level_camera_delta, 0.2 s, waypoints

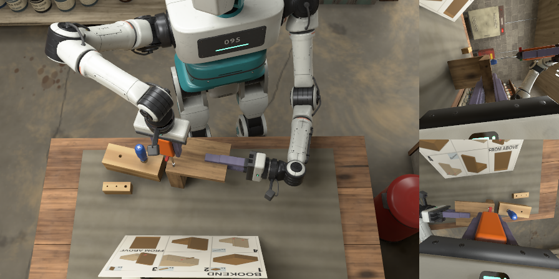R -146 1099 445, 0 100 -1, -96 0 26, 42. L -42 1239 467, -98 0 18, 0 -100 0, 20. Base. Camera 1401, -3 92 40, 100 3 0

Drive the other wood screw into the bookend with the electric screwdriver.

R499511500501500500490 L499499500500500500480 B500500500
